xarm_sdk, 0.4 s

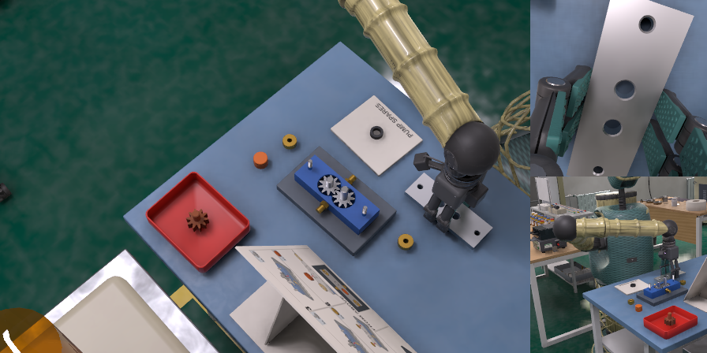R 509 118 22, -1 0 -100, -92 -38 1, 56. Camera 999 560 1360, -13 -43 -89, -93 38 -4
arm.set_servo_cartesian([509.4, 118.4, 21.9, 179.6, 0.4, -67.4])
arm.set_gripper_position(423)

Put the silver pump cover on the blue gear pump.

arm.set_servo_cartesian([517.7, 113.9, 84.5, 179.7, 0.5, -67.4])
arm.set_gripper_position(317)
